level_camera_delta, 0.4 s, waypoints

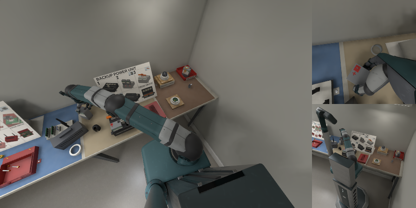R -550 685 388, -42 78 -46, 24 59 77, 51, tips 16 14 124, 21 78 125, 4 82 125. Base. Camera 1570, 0 84 55, 100 0 0

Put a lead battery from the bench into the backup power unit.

R500492498500500500478t502528494i499476495m500484497 B500500500
